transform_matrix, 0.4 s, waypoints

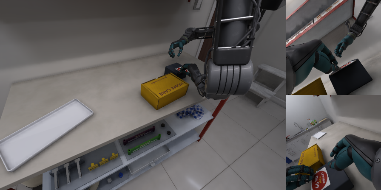R 303 -67 998, -56 64 -53, 75 66 1, 16, tips 15 31 124, 21 63 125, 4 62 125, -12 63 121. L 191 -12 948, 84 -28 -47, -45 15 -88, 0, tips 14 -38 124, 21 -50 125, 3 -50 125, -12 -47 121. Base. Camera -122 704 1359, 51 -55 -66, -70 -71 5
right matrix: -0.353 0.748 -0.562 0.303 0.389 0.664 0.639 -0.067 0.851 0.007 -0.525 0.998; gripper: 0.016; thumb: 0.015 0.031 0.124; index: 0.021 0.063 0.125; middle: 0.004 0.062 0.125; ring: -0.012 0.063 0.121
left matrix: -0.319 -0.448 0.835 0.191 -0.948 0.146 -0.284 -0.012 0.005 -0.882 -0.471 0.948; gripper: 0.000; thumb: 0.014 -0.038 0.124; index: 0.021 -0.050 0.125; middle: 0.003 -0.050 0.125; ring: -0.012 -0.047 0.121
base: 0.000 0.000 0.000

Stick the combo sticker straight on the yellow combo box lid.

left matrix: -0.320 -0.446 0.836 0.199 -0.947 0.144 -0.286 -0.026 0.007 -0.884 -0.468 0.975; thumb: 0.018 -0.051 0.119; index: 0.020 -0.043 0.122; middle: 0.004 -0.047 0.123
